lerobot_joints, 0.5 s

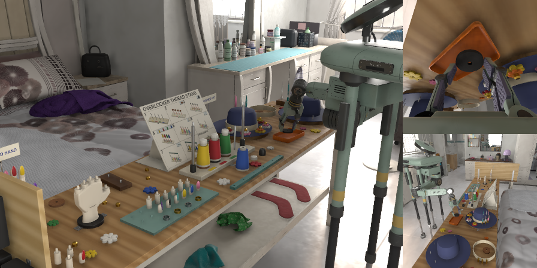R joints 85 89 -87 117 -108 79 -118, 706 -230 67, 37 -14 -92, 47 88 5, 57. Torso joints 617. Base. Camera -815 1465 786, 76 -57 -32, -60 -80 0
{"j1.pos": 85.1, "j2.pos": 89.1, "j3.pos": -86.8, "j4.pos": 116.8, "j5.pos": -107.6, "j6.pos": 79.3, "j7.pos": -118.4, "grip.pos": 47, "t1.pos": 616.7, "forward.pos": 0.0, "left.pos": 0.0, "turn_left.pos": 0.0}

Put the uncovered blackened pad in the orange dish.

{"j1.pos": 85.5, "j2.pos": 85.8, "j3.pos": -90.4, "j4.pos": 117.0, "j5.pos": -112.3, "j6.pos": 77.5, "j7.pos": -118.1, "grip.pos": 44, "t1.pos": 617.9, "forward.pos": 0.0, "left.pos": 0.0, "turn_left.pos": 0.0}
